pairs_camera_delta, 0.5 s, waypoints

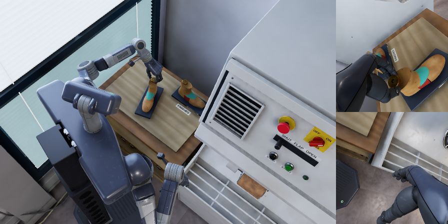R 14 337 1459, -39 66 64, 71 -23 67, 96, tips 15 -12 123, 21 106 124, 4 106 125, -13 107 122, -28 104 102. L -83 -190 1837, -5 50 86, -83 -50 24, 23, tips 16 -27 124, 24 -65 126, 6 -65 125, -10 -43 56, -22 -42 51. Base. Camera 1666, 6 -50 -86

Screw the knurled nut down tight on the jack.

R: position x=-1 y=+0 z=+0 rotation rx=+0.4 ry=+0.3 rz=-0.2 | L: position x=+0 y=-1 z=+0 rotation rx=-1.0 ry=+13.1 rz=+22.5 grip=-15 thumb thumb_x=+2 thumb_y=-21 thumb_z=-7 index index_x=-2 index_y=+16 index_z=-5 middle middle_x=+0 middle_y=+8 middle_z=-3 ring ring_x=+0 ring_y=+0 ring_z=+0 little little_x=+0 little_y=+0 little_z=+0 | base forward=+0 left=+0 turn_left=+0.0
